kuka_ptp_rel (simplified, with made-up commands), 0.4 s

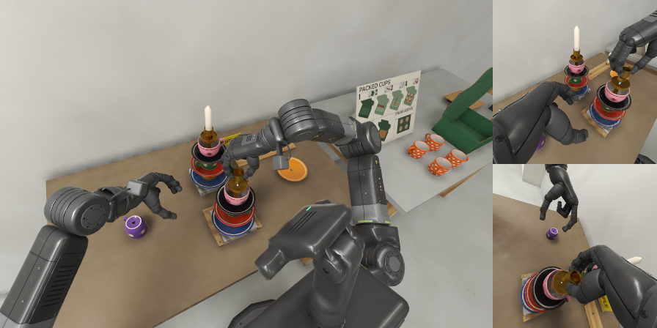R joints 134 33 -67 105 -79 87 -144, 461 -41 282, 0 1 -100, 73 68 0, 21, tips 14 29 123, 24 65 125, 6 66 125, -10 43 56, -22 42 51. L joints 126 58 -75 104 121 -69 35, 490 133 252, -29 -50 -82, -87 50 0, 60, tips 15 -9 124, 24 -84 126, 7 -84 125, -10 -41 66, -21 -39 59. Torso joints 97. Base. Camera 158 210 786, 48 -43 -76, -57 -81 10

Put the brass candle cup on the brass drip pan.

R: PTP_REL {A1 -1.40, A2 1.29, A3 -0.09, A4 2.25, A5 -0.87, A6 -1.25, A7 0.67}
R: GRIP(6.6)
